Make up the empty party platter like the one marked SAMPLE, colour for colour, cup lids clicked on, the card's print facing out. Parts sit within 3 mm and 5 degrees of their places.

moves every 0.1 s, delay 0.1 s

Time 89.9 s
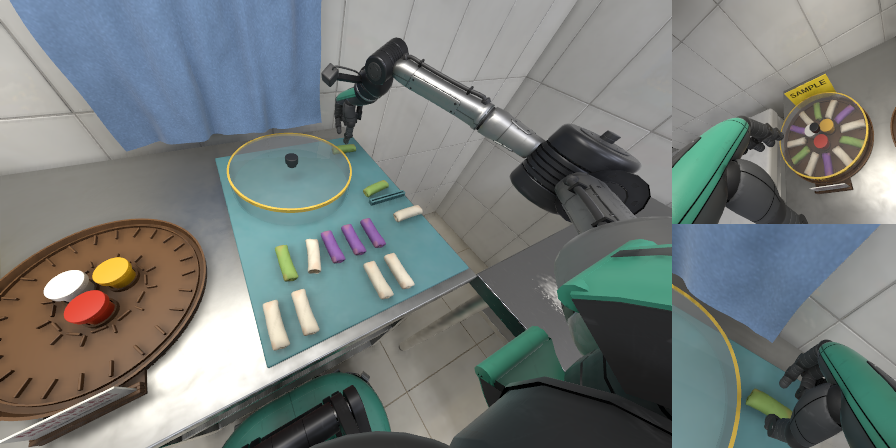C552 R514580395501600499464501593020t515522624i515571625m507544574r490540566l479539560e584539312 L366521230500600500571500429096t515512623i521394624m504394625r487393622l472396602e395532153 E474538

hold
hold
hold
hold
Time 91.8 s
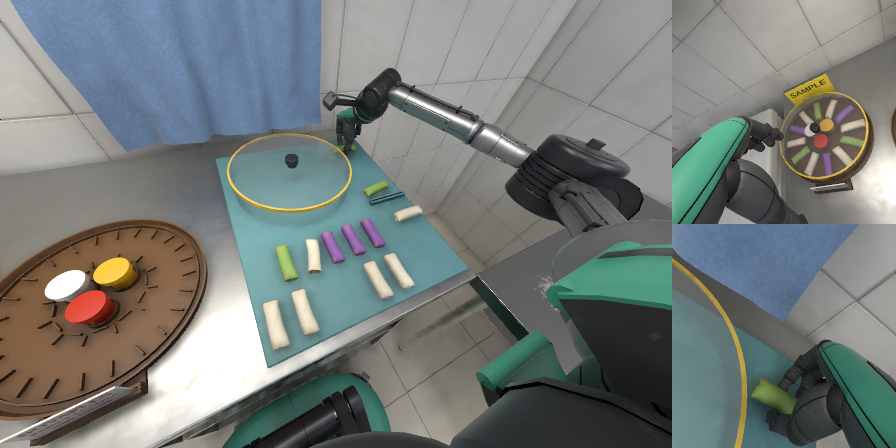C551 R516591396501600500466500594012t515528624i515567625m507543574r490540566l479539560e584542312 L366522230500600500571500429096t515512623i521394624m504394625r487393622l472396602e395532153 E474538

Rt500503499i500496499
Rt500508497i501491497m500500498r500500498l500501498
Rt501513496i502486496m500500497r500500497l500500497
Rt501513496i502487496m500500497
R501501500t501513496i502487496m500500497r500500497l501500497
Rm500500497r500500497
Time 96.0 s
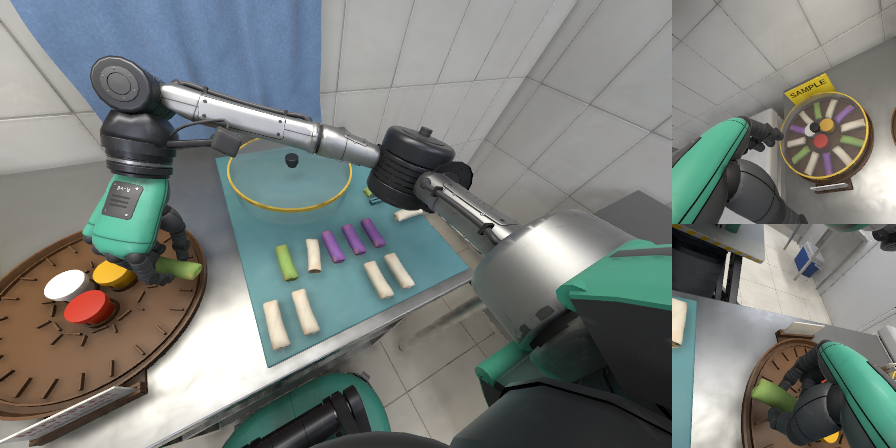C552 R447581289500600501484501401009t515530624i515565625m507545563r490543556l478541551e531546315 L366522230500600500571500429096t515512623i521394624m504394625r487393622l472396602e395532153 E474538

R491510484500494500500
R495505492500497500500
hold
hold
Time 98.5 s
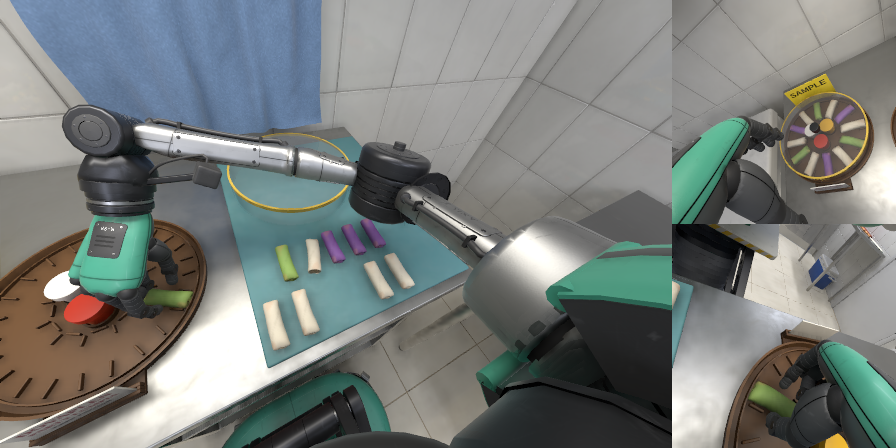C552 R444588283500600501494501400017t515524624i515570625m506543572r490541563l478540556e524549312 L366522230500600500571500429096t515512623i521394624m504394625r487393622l472396602e395532153 E474538

R523489509499512500500m500501502
R527494512499517500500r500500502l501500502
R530498513500521500500r500499501
R530498512500524500500r500499501
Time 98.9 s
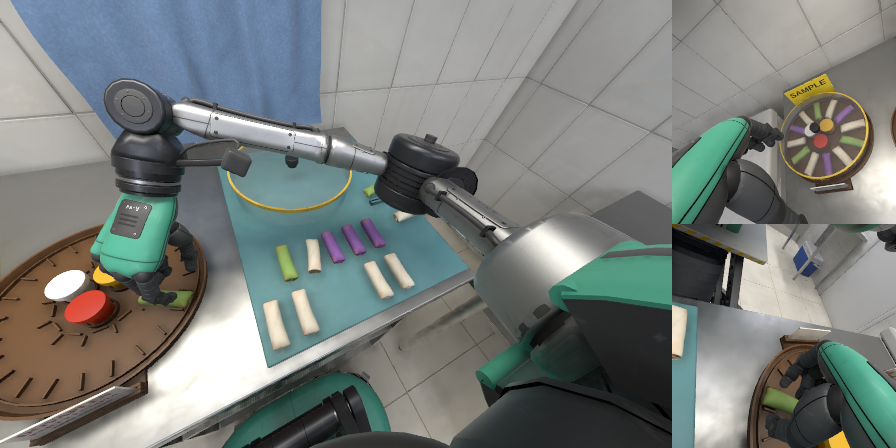C552 R452583287499600501477500403020t514523624i515571625m506543574r490541565l478540558e536549316 L366522230500600500571500429096t515512623i521394624m504394625r487393622l472396602e395532153 E474538

R528498512500525500500
R527499511499525500500e548497500
R527500511499524500500
R528500512500524499500
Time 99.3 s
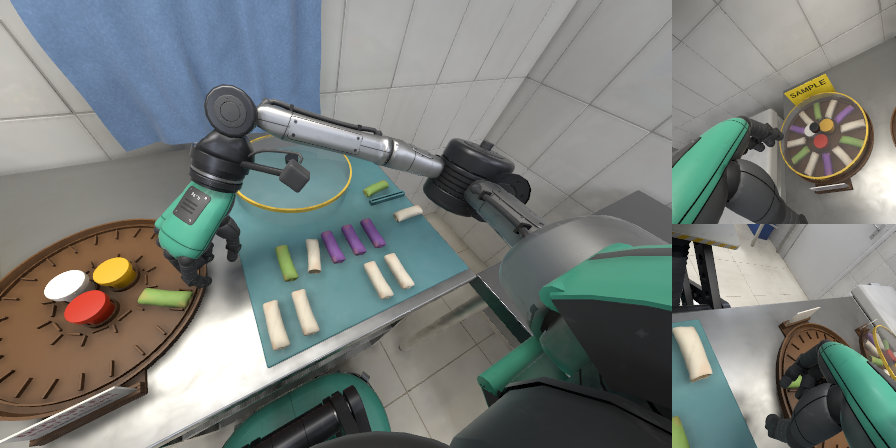C552 R464582292499600501443500418020t514523624i515571625m506544574r490540566l479540559e558549317 L366522230500600500571500429096t515512623i521394624m504394625r487393622l472396602e395532153 E474538

R528500512500524499500
R529500512500524500500
R528500512500521500500
R526500511500517500500
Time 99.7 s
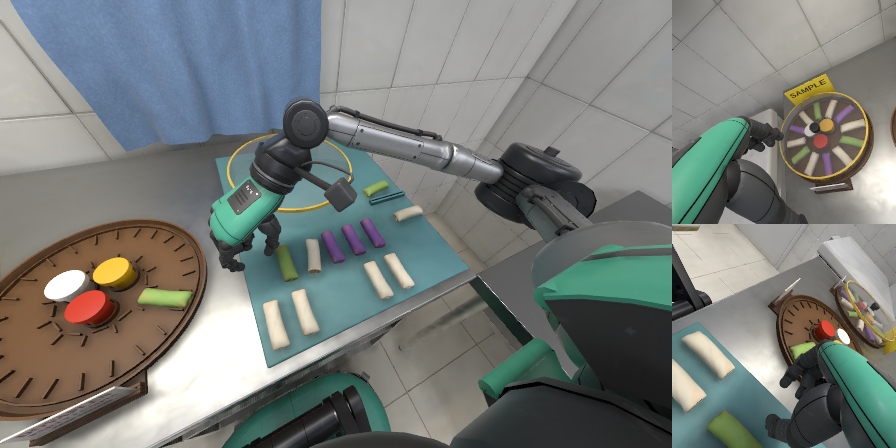C552 R477582298499600501418500443020t514523624i515571625m506544574r490540566l479540559e578547313 L366522230500600500571500429096t515512623i521394624m504394625r487393622l472396602e395532153 E474538

R520500509500512500500
R515500507500508499500
R508500503
hold
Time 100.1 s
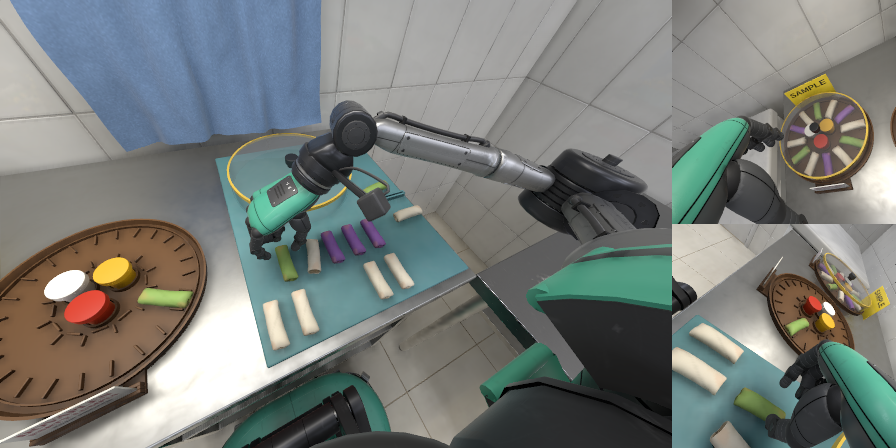C552 R486582302500600501408500461020t514523624i515571625m506544574r490540566l479540559e590545308 L366522230500600500571500429096t515512623i521394624m504394625r487393622l472396602e395532153 E474538

hold
hold
R500505500500501501500
R500511500
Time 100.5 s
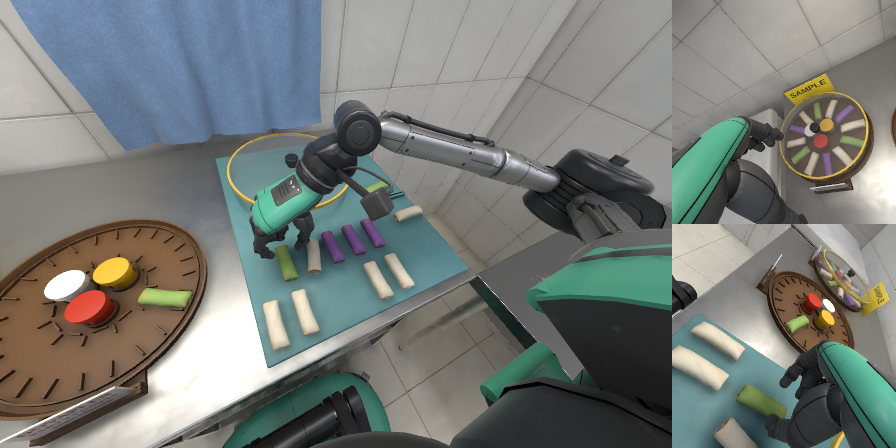C552 R486582302500600501408500461020t514523624i515571625m506544574r490540566l479540559e591545307 L366522230500600500571500429096t515512623i521394624m504394625r487393622l472396602e395532153 E474538

R500515500499501500500
R500516501
R500513501
R500509500t501502500i500498500
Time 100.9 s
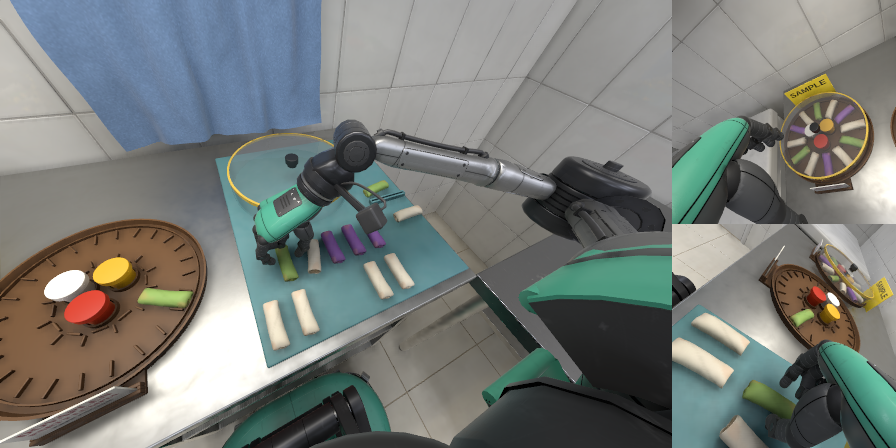C552 R486589302500600500407500462020t514523624i515571625m506544574r490540566l479540559e591547306 L366522230500600500571500429096t515512623i521394624m504394625r487393622l472396602e395532153 E474538

R500507500t501504500i500495500
R500505500
Rt500503500i500495500
Rt500503500i500495500
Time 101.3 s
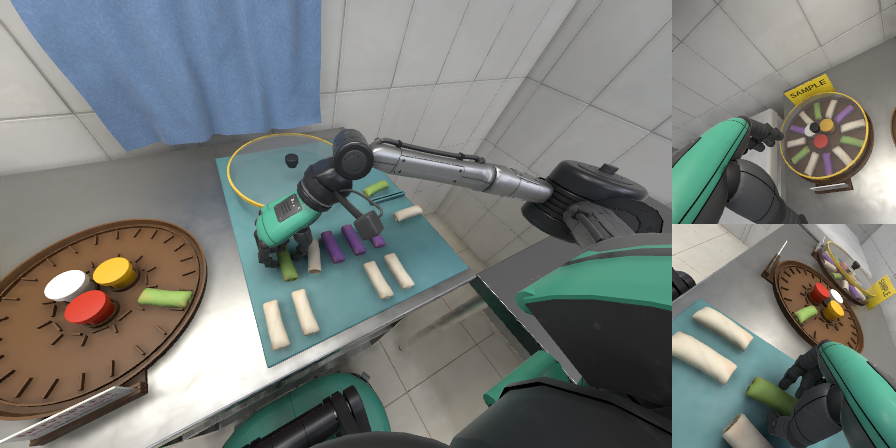C552 R486591302499600500407500463015t515526624i515568625m506544574r490540566l479540559e591548306 L366522230500600500571500429096t515512623i521394624m504394625r487393622l472396602e395532153 E474538

Ri500495500
Rt500503501i501494500
Rt500503500i501493499
Rt500502499i501495498
Rt500508498i501490497m500500498r500500498l500500498
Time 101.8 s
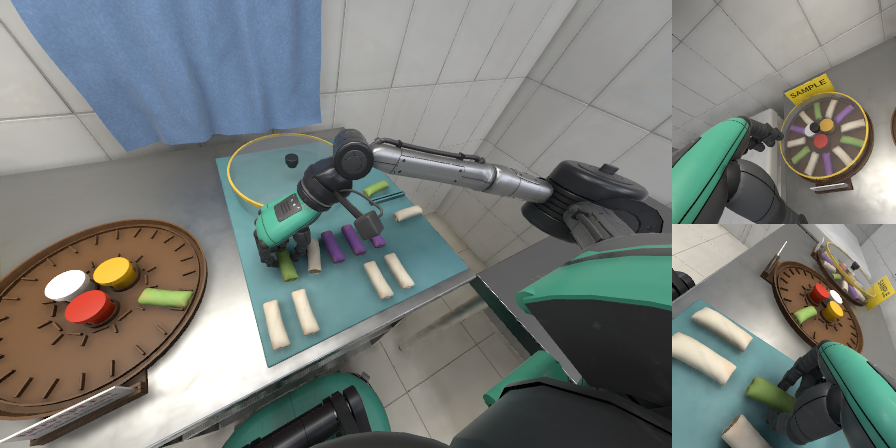C551 R486591302499600500407499463011t515528625i515565626m506544574r490540566l479540559e591548306 L366522230500600500571500429096t515512623i521394624m504394625r487393622l472396602e395532153 E474538

Rt501513496i502486496m500500497r500500497
Rt501514496i502486496m500500497r500500497l501500497
Rt501515496i502486496m500500497r500500497
Rt501514496m500500497r500500497l501500498
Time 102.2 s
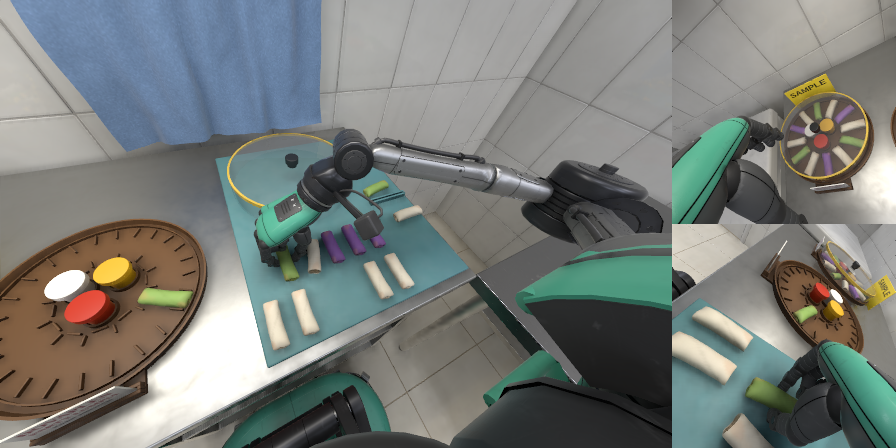C552 R486591302499600500407500463010t515529624i516563625m506544571r490540563l479540557e591548306 L366522230500600500571500429096t515512623i521394624m504394625r487393622l472396602e395532153 E474538

Rm500500497r500500497l500500498
R501500500
R501492499m500500497r500500497l500500498
R499484499e499492503
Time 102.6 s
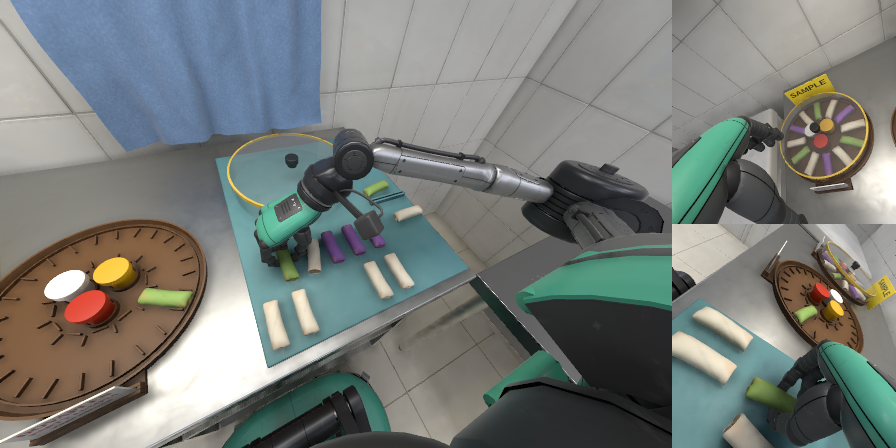C552 R486591302500600500407500463010t515529624i516563626m506544568r490540560l479540554e591548306 L366522230500600500571500429096t515512623i521394624m504394625r487393622l472396602e395532153 E474538

R491479500m500500497r500501498l500501498
R482480501
R468485502m500500497r500501499l500501499
R456489503500499500500
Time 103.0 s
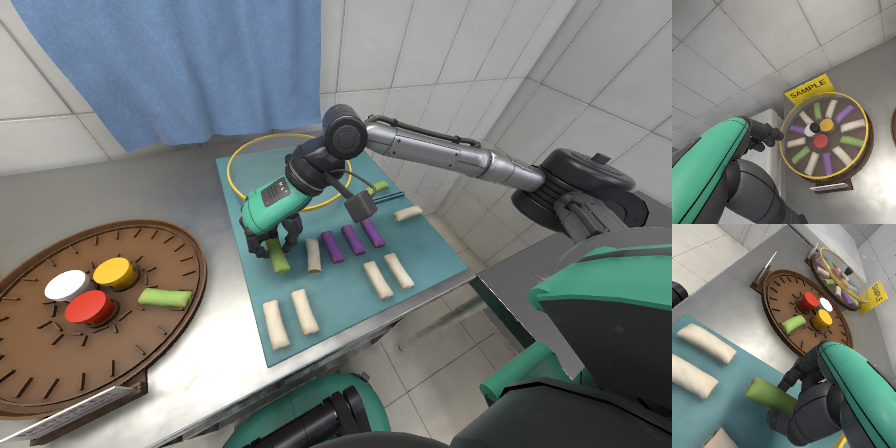C551 R481583302500600500407500463010t515529624i516563626m506544565r490541558l479541552e587546309 L366522230500600500571500429096t515512623i521394624m504394625r487393622l472396602e395532153 E474538

R446490503t502514496m500501498r499501499l500501499
R442490503501499500500e440498516
R440490502501498501500e439495511
R439492503r500501499e439495505
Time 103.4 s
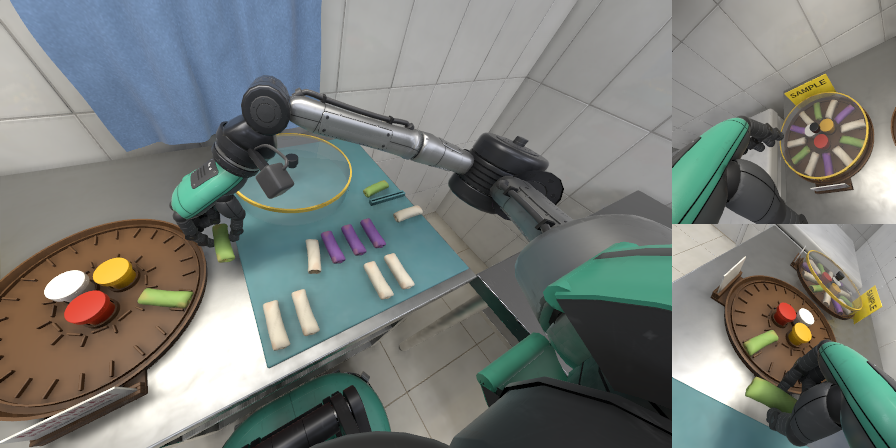C552 R458579304500600500408500461010t516529624i516563626m506545563r490541557l478542551e564547317 L366522230500600500571500429096t515512623i521394624m504394625r487393622l472396602e395532153 E474538

R439494503500498501500e439495499
R439496503e440494494
R439502503501499501500e441495488
R440508503501499501500e443497482
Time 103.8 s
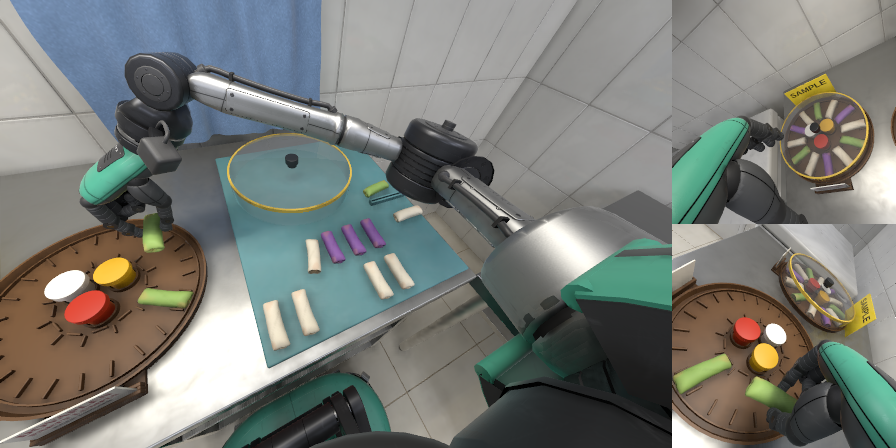C552 R428577305501600500409501458010t516529624i516563626m506545563r490542556l478542551e531544316 L366522230500600500571500429096t515512623i521394624m504394625r487393622l472396602e395532153 E474538

R447513503e449499479
R456516502501499502500e458499479
R468515502e470496483
R479510502e481494489
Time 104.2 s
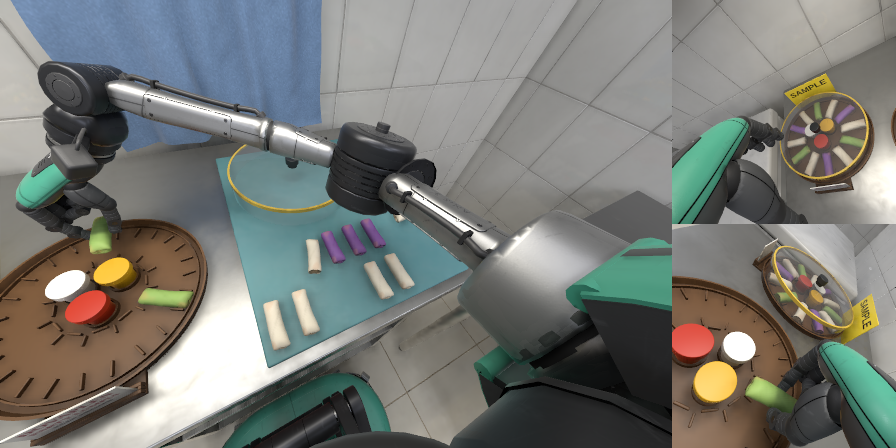C551 R410583306501600500410500456010t516529624i516563626m506545563r490542556l478542551e515543309 L366522230500600500571500429096t515512623i521394624m504394625r487393622l472396602e395532153 E474538

R490505502e491496495
R497502501
hold
hold
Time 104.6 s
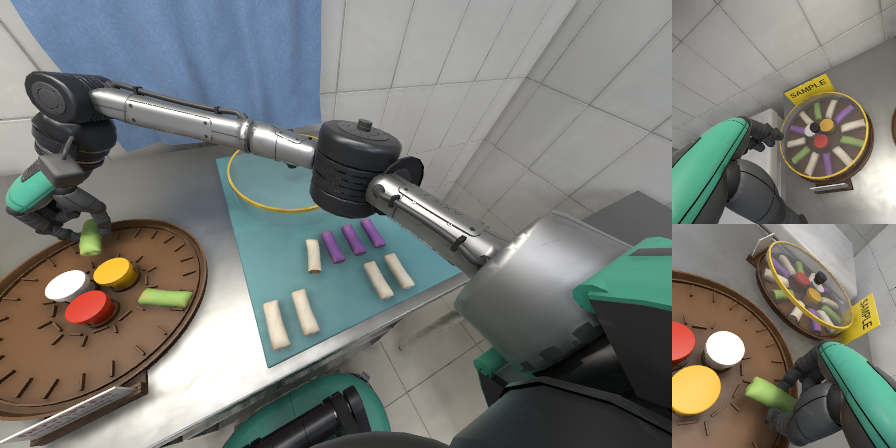C551 R406585306500600501410500457010t516529624i516563626m506545563r490542556l478542551e509541305 L366522230500600500571500429096t515512623i521394624m504394625r487393622l472396602e395532153 E474538

hold
hold
R500505500
R500511499500500499500e499500500
R500513499e499499500
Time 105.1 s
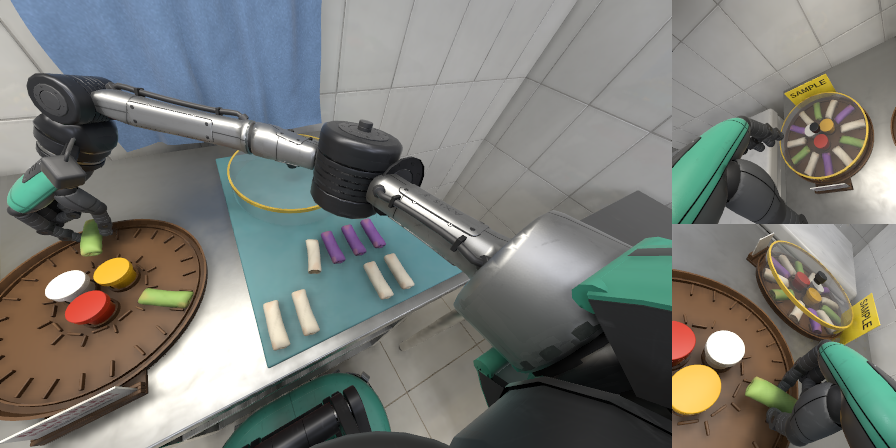C551 R406586306499600501410500457010t516529624i516563626m506545563r490542556l478542551e510542306 L366522230500600500571500429096t515512623i521394624m504394625r487393622l472396602e395532153 E474538

R500511500
R500508500e500500500
R501506500t501511497i501489497r500501500e500498500
R500504500t500504499i500496499e500498500
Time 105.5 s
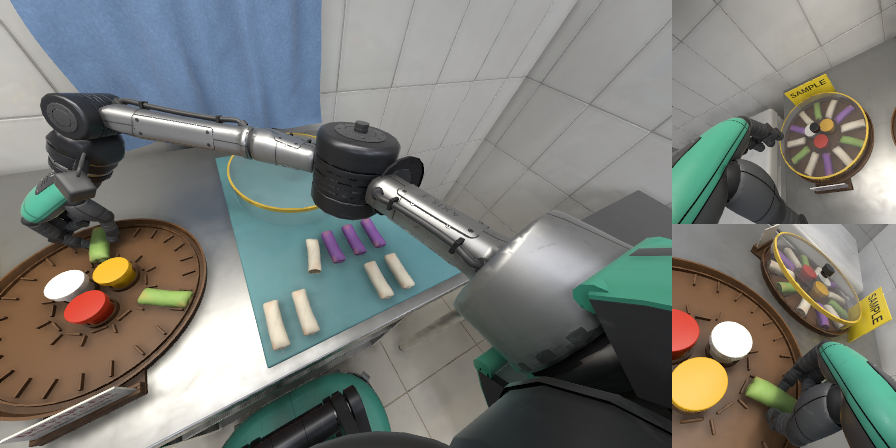C552 R406591306500600501410501456010t516529624i516563626m506545563r490542556l478542551e509542305 L366521230500600500571500429096t515512623i521394624m504394625r487393622l472396602e395532153 E474538

R500504500t500499500i500501500r500499500
R501502500t500499500r500499500
Rt500499500i500503500
R501501500t500498500i500503500
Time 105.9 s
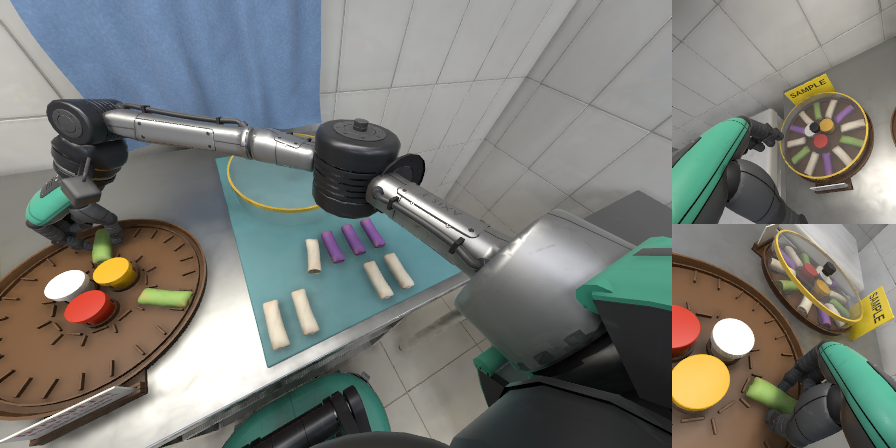C552 R406592306500600501410500457013t516527624i515564625m506545562r490542556l478542551e509541306 L366522230500600500571500429096t515512623i521394624m504394625r487393622l472396602e395532153 E474538

R501501500t500496500i500506500m500500502r500500501l500499501
Rt500495500i500507500r500498503l500500503
Rt500495500i500507500m500498507r500499506l500499503
R500499500t499496500i499506500m500498508l501497504
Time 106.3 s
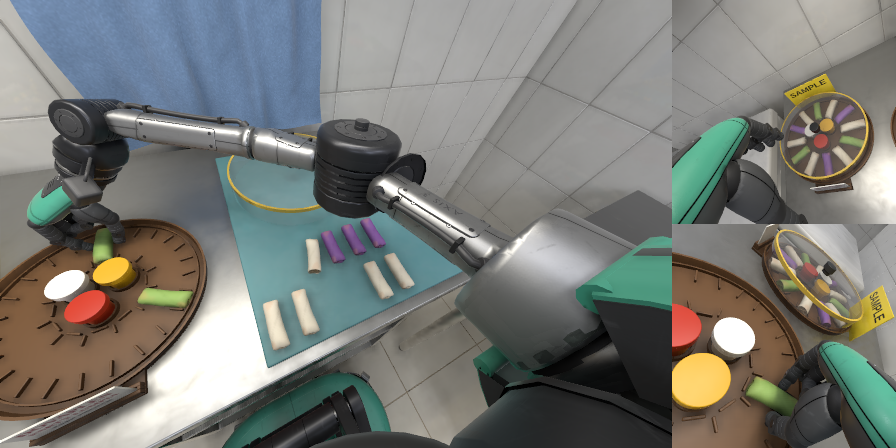C552 R407592306500600501410500457017t516524624i516568625m506545564r490541558l478541552e510541306 L366522230500600500571500429096t515512623i521394624m504394625r487393622l472396602e395532153 E474538

R500491500t499497500m500499508r500500503l501498504
R502481500t500502500i500501500m500500505r500500504l501499505
R510476503500502500500t500509499i501493499m500500501r500500502l500500502
R520477507500504500500t500501500i500499500m500500501r500500503l500500502
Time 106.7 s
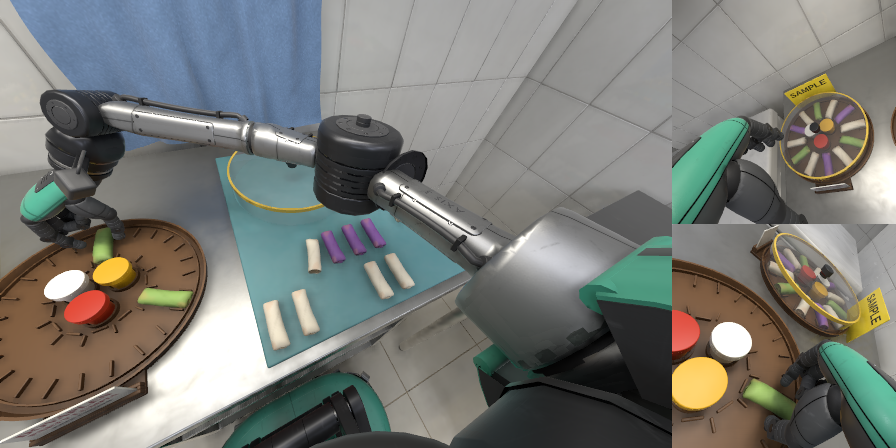C552 R407588306500600501410501457022t515521624i515573625m506543573r490540563l479539558e510540306 L366522230500600500571500429096t515512623i521394624m504394625r487393622l472396602e395532153 E474538

R533481513500506500500t500501500i500499500
R543484517500509500500t500496501i500502501e547490523
R552484520499513500500e557488522
R557484522499515499500e562489517
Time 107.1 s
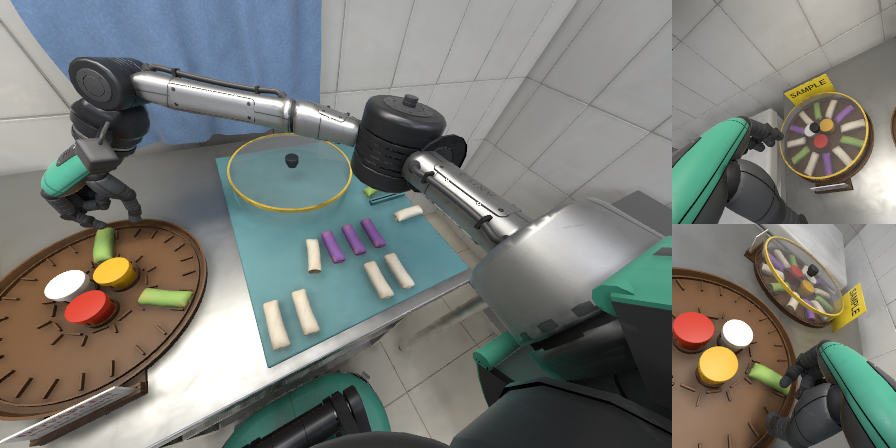C552 R420580311500600501406500465018t515524624i515571625m506543574r490540566l479539560e525536315 L366522230500600500571500429096t515512623i521394624m504394625r487393622l472396602e395532153 E474538

R559486523499517499500e563490512
R559487523500519499500
R560490523500521499500
R560492523499522499500
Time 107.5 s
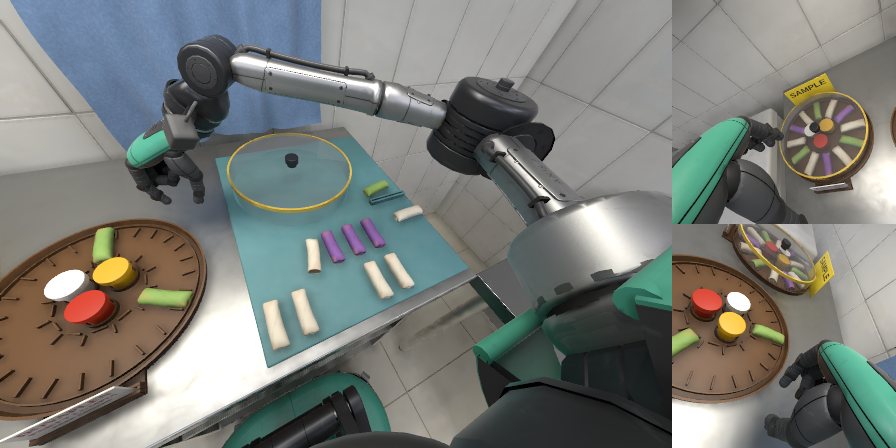C552 R444573321500600501401500490020t515522625i516572626m506543574r490540566l479539560e552531320 L366522230500600500571500429096t515512623i521394624m504394625r487393622l472396602e395532153 E474538

R560495523499523499500e558494488
R560497523500523499500e557494483
R560499524500523499500e554495479
R560500524500523499500
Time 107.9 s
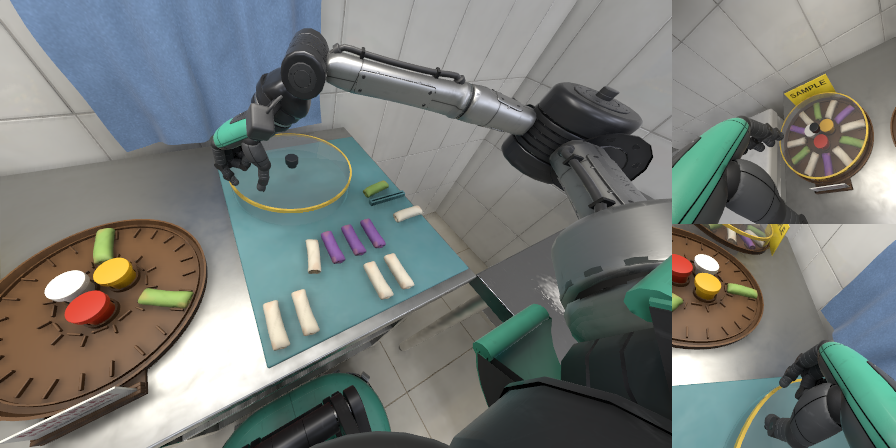C551 R470571331500600501403499523020t515522625i516572626m506543574r490540566l479539560e578529315 L366522230500600500571500429096t515512623i521394624m504394625r487393622l472396602e395532153 E474538

R560499524500523499500
R560500524500522499500
R560502525500521499500
R560504525500520499500
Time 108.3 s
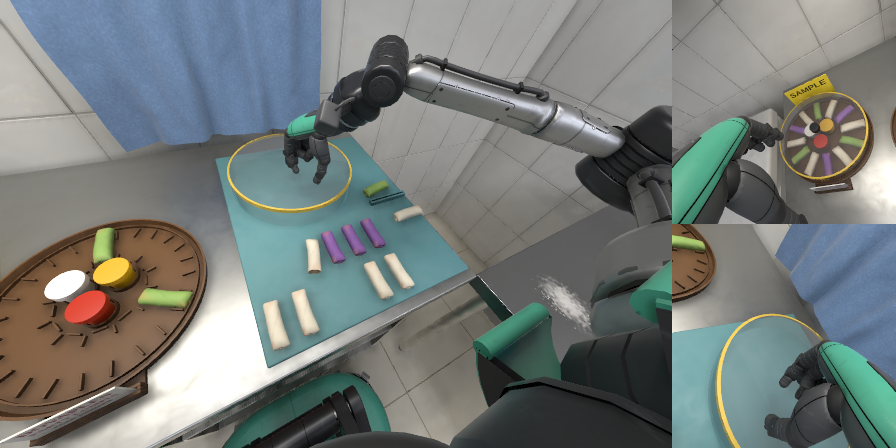C552 R496571341500600501416499554020t515522625i516572626m506543574r490540566l479539560e598529303 L366522230500600500571500429096t515512623i521394624m504394625r487393622l472396602e395532153 E474538

R559508523499518500500
R556513523500516500500
R549517520500513499500
R540519516500509499500
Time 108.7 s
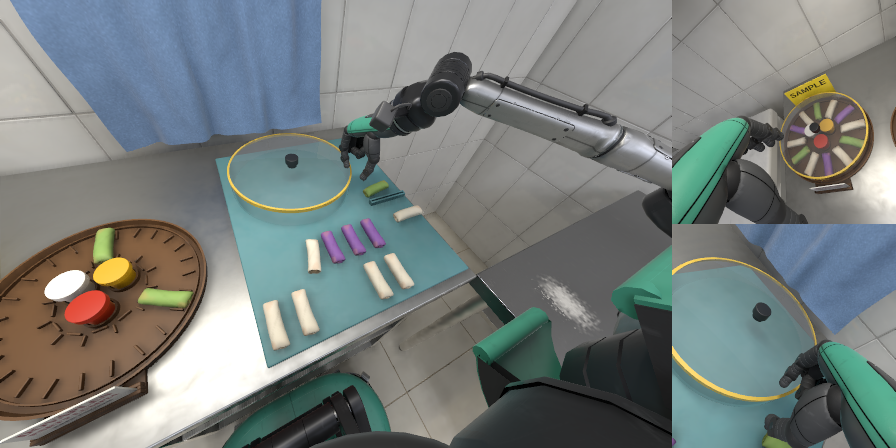C551 R521574351500600501434499575020t515522625i516572626m506543574r490540566l479539560e611531289 L366522230500600500571500429096t515512623i521394624m504394625r487393622l472396602e395532153 E474538

R529517512500506499500
R519512508500504500500
R509506503
R503502501
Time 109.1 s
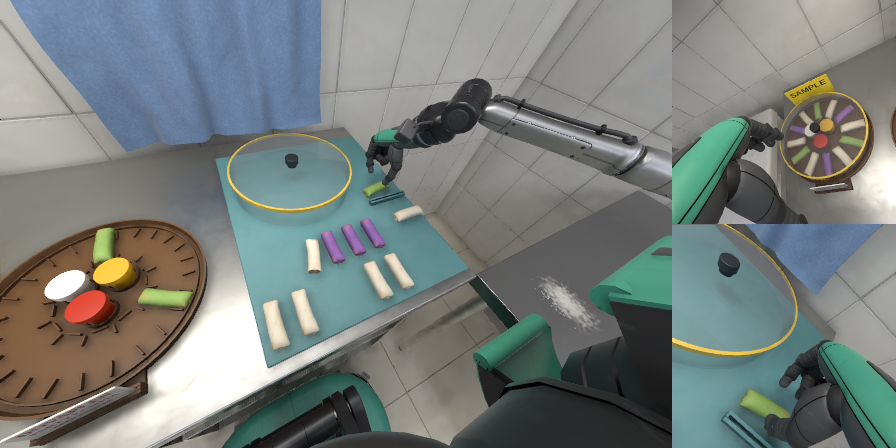C552 R535581356501600501442500581020t515522625i516572626m506543574r490540566l479539560e616531283 L366522230500600500571500429096t515512623i521394624m504394625r487393622l472396602e395532153 E474538

hold
hold
R498505500
R497511500
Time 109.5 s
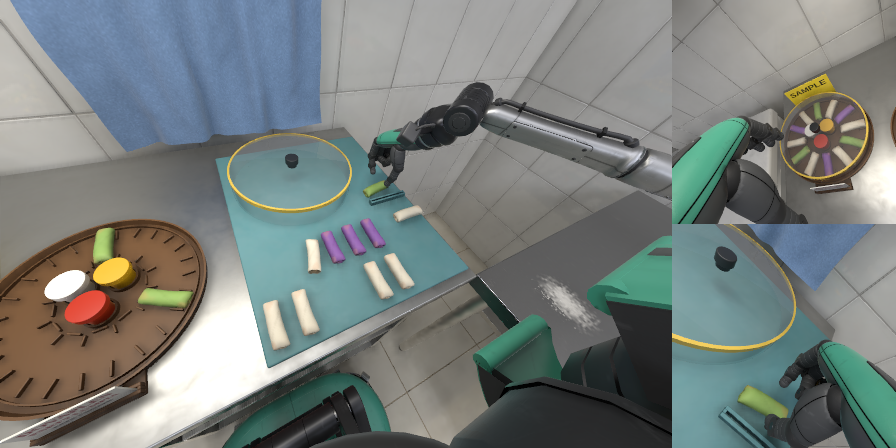C552 R536582357501600501442500582020t515522625i516572626m506543574r490540566l479539560e616531283 L366522230500600500571500429096t515512623i521394624m504394625r487393622l472396602e395532153 E474538

R497515501
R498515501
R499513500500501500500
R500510500t500504500i499497500
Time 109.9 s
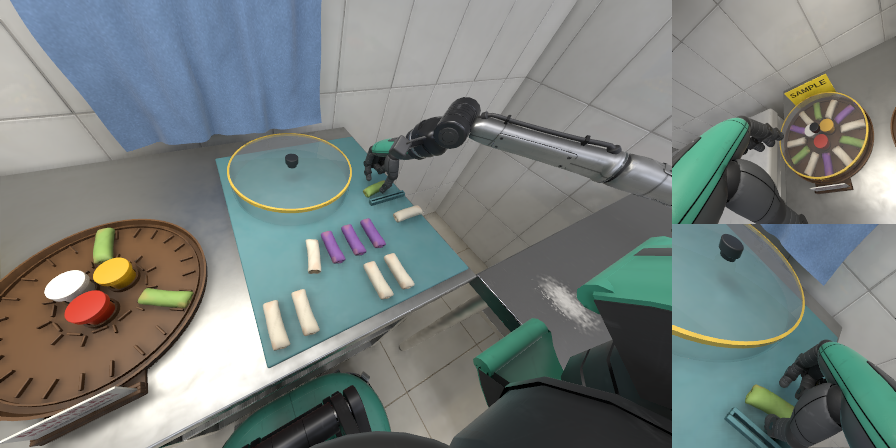C552 R535588357501600501442500582020t515522625i516572626m506543574r490540566l479539560e615532284 L366522230500600500571500429096t515512623i521394624m504394625r487393622l472396602e395532153 E474538

R500506500t500506500i499495500
R500504500t500506500i500495500
R500502500t500506500i500494500
Rt500505500i501494500
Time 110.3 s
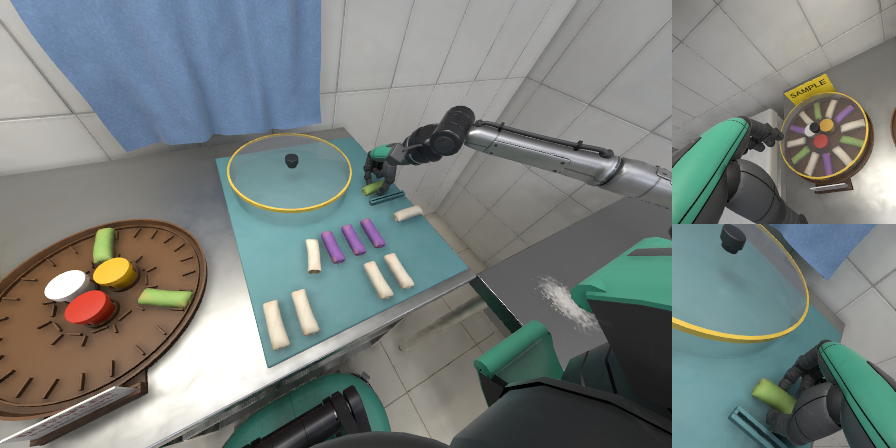C551 R535591357501600501443500582012t515528625i515568626m506543574r490540566l479539560e615532284 L366522230500600500571500429096t515512623i521394624m504394625r487393622l472396602e395532153 E474538

Rt500502500i501493500
Rt500505498i501494498r500500499
Rt501510496i502489496m500500497r500500497l500501498
Rt501516495i502486495l501500497
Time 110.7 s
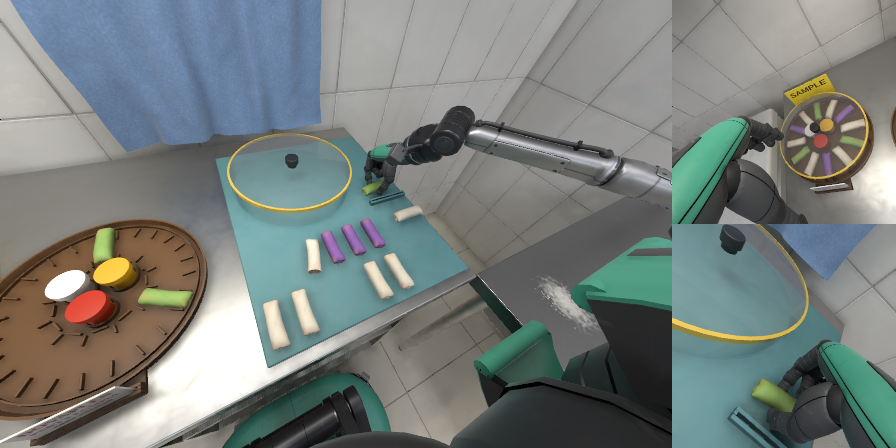C551 R535591357501600501443500582010t515529625i515565626m506543574r490540566l479539560e615532284 L366522230500600500571500429096t515512623i521394624m504394625r487393622l472396602e395532153 E474538

Rm500500497r500500497l501501497
Rt501514496m500500497r500500497l501501497
Rt502514496m500500497r500500497
Rm500500497r500500497l500500498
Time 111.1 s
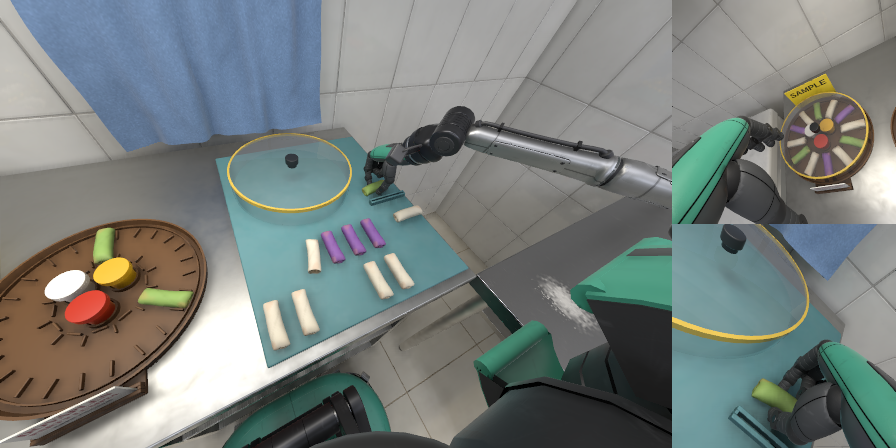C551 R535591357501600501443500582009t515530624i516565625m507543570r490540561l479540556e615532284 L366522230500600500571500429096t515512623i521394624m504394625r487393622l472396602e395532153 E474538

Rm500500497r500500497l500500498
hold
R501499500m500500497r500501498l500501498
R500491500
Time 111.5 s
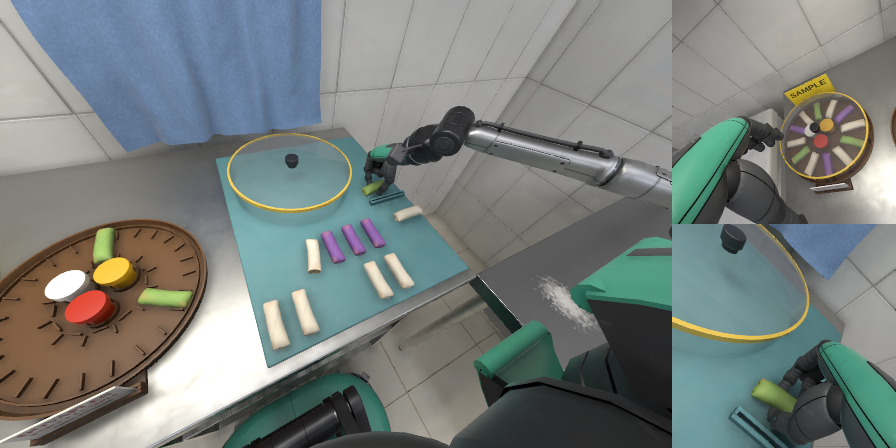C551 R535591357501600501443500582009t515530624i516565625m507543566r491540558l479540553e615532284 L366522230500600500571500429096t515512623i521394624m504394625r487393622l472396602e395532153 E474538

R499480499
R493469494501499499500m500501498r499501499l500501499
R486463489500498500500
R482468486500497500500
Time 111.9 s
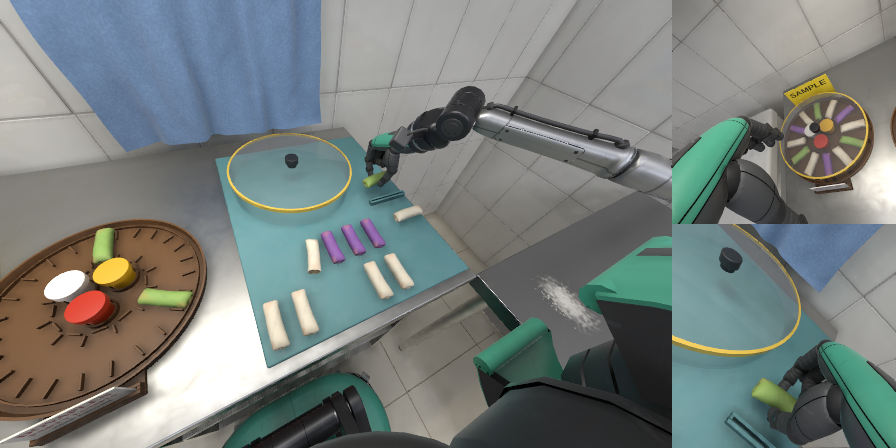C552 R533581355501600501442500581009t515530624i515565625m507544563r490542557l478542552e615531284 L366522230500600500571500429096t515512623i521394624m504394625r487393622l472396602e395532153 E474538

R480478486499496500500m500501499r500501499
R476488482499495500500
R473493479499494500500
R476497481500495500500
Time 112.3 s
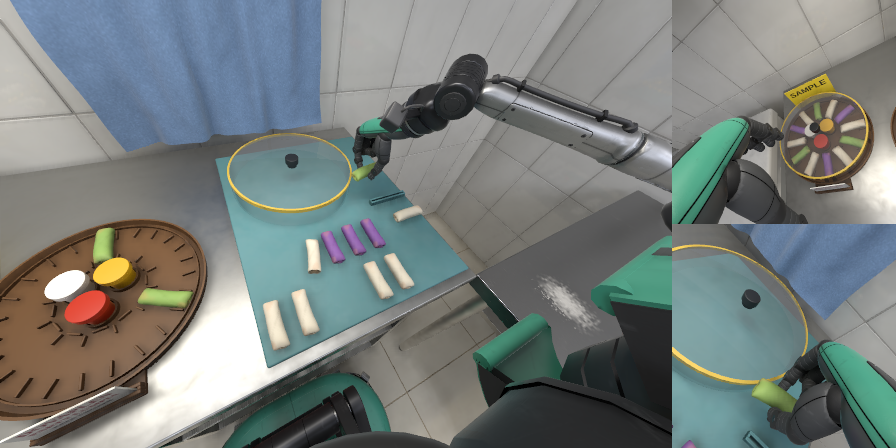C552 R523573348501600501437500578010t515530624i515565625m507545562r490542556l478542551e613531287 L366522230500600500571500429096t515512623i521394624m504394625r487393622l472396602e395532153 E474538

R481498486500497500500
R490499493
R497499498
hold
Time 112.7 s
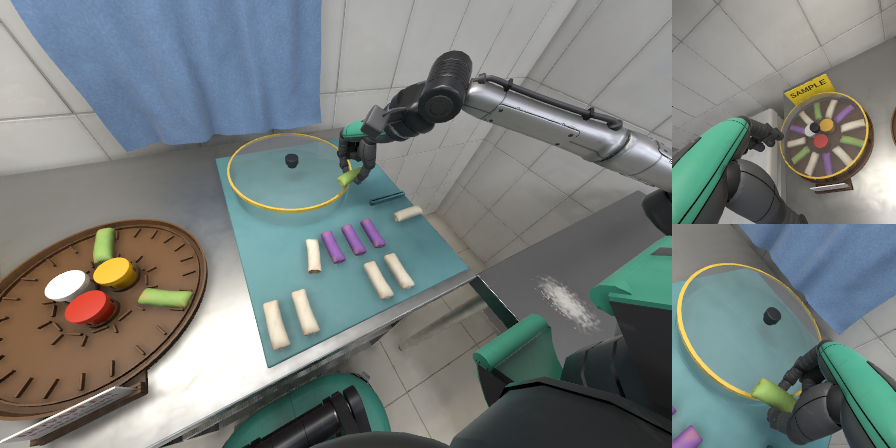C552 R516572343501600501434500575010t515530624i515565625m507545562r490542556l478542551e610531291 L366522230500600500571500429096t515512623i521394624m504394625r487393622l472396602e395532153 E474538

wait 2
B499500500
B490501500
B476502499
B464503498
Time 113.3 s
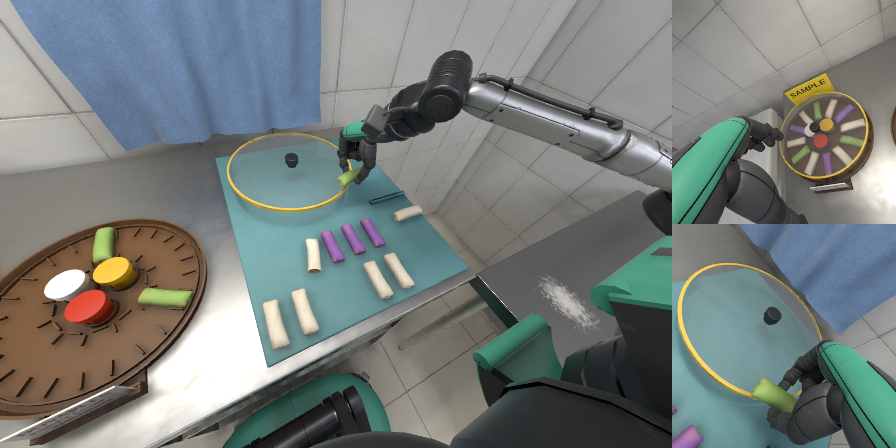C552 R517573343501600500434501575010t515530624i515565625m507545562r490542556l478542551e611531289 L366522230500600500571500429096t515512623i521394624m504394625r487393622l472396602e395532152 E474538

R502495494501500501500 B461503498
B469503499
B485502499
B497504500
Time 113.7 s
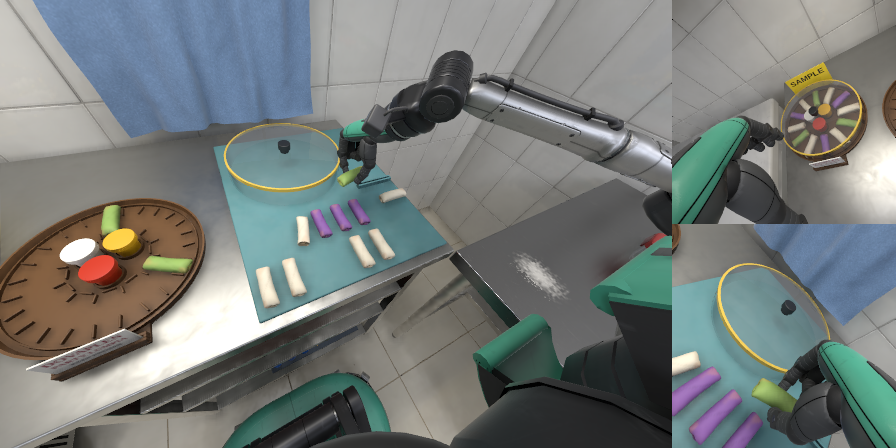C551 R516571344500600501434499575010t515530624i515565625m507545562r490542556l478542551e610531293 L365521230499600501571501429096t515512623i521394624m504394625r487393622l472396602e394532155 E474538

B500511500
B500521500
B500530500
B499538500
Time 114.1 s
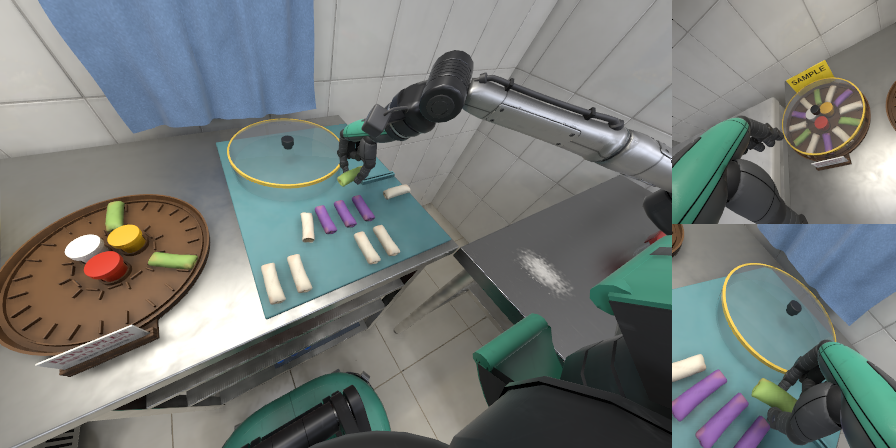C552 R516573343500600500434500575010t515530624i515565625m507545562r490542556l478542551e610531289 L366521230499600499571500429096t515512623i521394624m504394625r487393622l472396602e394532152 E474539

B499545500
B501550500
B501555500
B500558500
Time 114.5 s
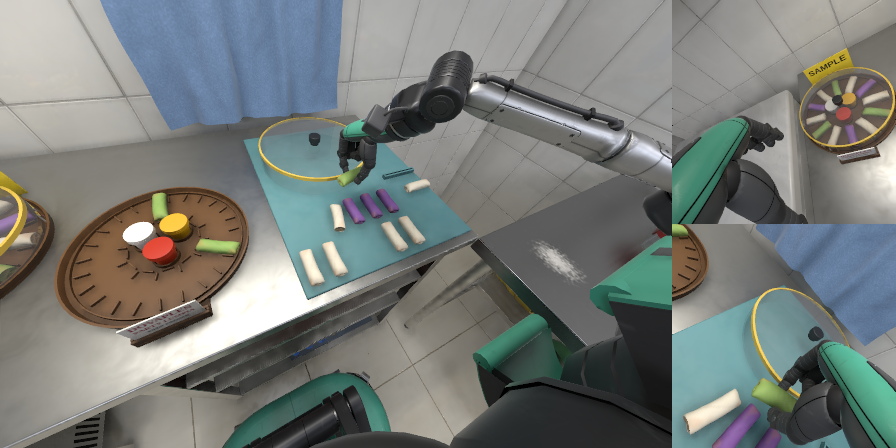C552 R516572343500600500434500575010t515530624i515565625m507545562r490542556l478542551e610531290 L366522230500600500571500429096t515512623i521394624m504394625r487393622l472396602e395532153 E474538

B500560500
B500560500
B500559500
B500556500
